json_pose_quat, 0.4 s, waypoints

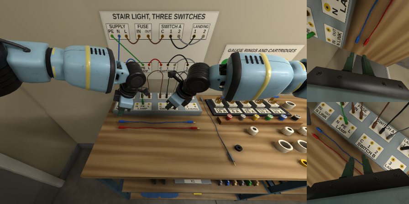R 558 -79 122, 34 29 -89, 77 -63 9, 23. L 531 156 109, 3 43 -90, -98 -16 -11, 23. Base. Head 0 42. Camera 192 0 471, 74 0 -67, 0 -100 0
{"right": {"position": [0.558, -0.079, 0.122], "rotation": [0.057, -0.876, -0.423, -0.225], "gripper": 0.023}, "left": {"position": [0.531, 0.156, 0.109], "rotation": [0.178, -0.751, 0.622, 0.129], "gripper": 0.023}, "base": [0.000, 0.000, 0.000], "head": [0.001, 0.732]}

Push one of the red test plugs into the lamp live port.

{"right": {"position": [0.528, -0.170, 0.116], "rotation": [0.042, -0.793, -0.598, -0.112]}, "left": {"position": [0.512, 0.120, 0.089], "rotation": [0.269, -0.659, 0.650, 0.266]}, "head": [0.000, 0.732]}
